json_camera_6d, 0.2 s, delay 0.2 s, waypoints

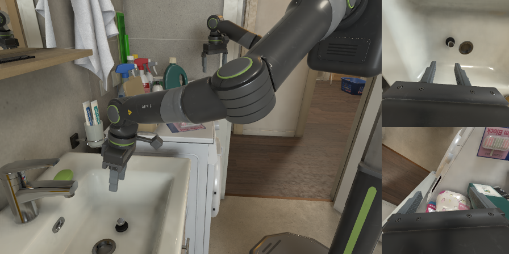R 118 -295 1177, 2 88 47, -84 27 -47, 110. L -201 147 643, -22 89 41, -10 40 -91, 42. Camera 1305, 2 -92 -40
{"right": {"position": [0.118, -0.295, 1.177], "rotation": [0.537, 0.389, -0.748, -0.843, 0.268, -0.466], "gripper": 0.110}, "left": {"position": [-0.201, 0.147, 0.643], "rotation": [0.970, 0.243, -0.001, -0.101, 0.396, -0.913], "gripper": 0.042}}

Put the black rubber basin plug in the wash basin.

{"done": true}
